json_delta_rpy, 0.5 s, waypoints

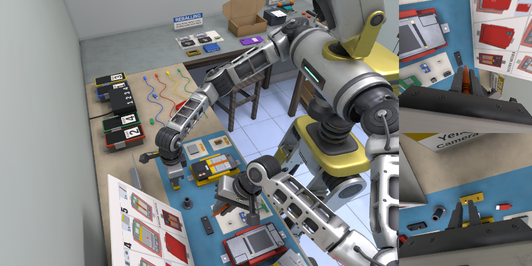R 524 4 842, 0 0 -100, 12 -99 0, 14. L 415 195 934, 44 -12 -89, 84 -29 46, 14. Base. Camera 523 553 1615, -12 -69 -71, -98 20 -3

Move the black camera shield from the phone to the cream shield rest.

{"right": {"position": {"x": -7.4, "y": -3.6, "z": 27.6}, "rotation": {"roll": 0.0, "pitch": -0.1, "yaw": 21.0}, "grip": 0.40}, "left": {"position": {"x": -0.3, "y": 0.0, "z": 0.3}, "grip": 0.00}, "base": {"forward": 0.1, "left": -0.2, "turn_left": 0.0}}
